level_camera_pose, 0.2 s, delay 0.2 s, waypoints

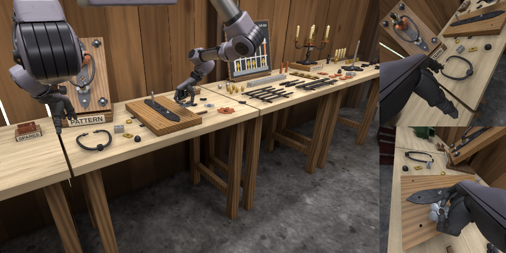R -38 422 1139, 0 96 -29, -99 4 14, 8, tips 14 29 109, 22 60 110, 5 44 63, -12 42 56, -28 39 51. L -448 349 784, 0 100 0, 6 0 -100, 96, tips 15 12 123, 26 -105 124, 5 -106 125, -16 -106 122, -40 -102 103. Base. Camera 1323, -1 43 90, 100 3 0
R491606535500596471401504514008t500500500i500500500m500500500r500500500l500500500 L388587446500600500506500400096t500500500i500500500m500500500r500500500l500500500 B500500500

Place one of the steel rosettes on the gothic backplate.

R472605532485596475420504560000t504513494i499488493m500501499r500501499 L388587446500600500507500400096
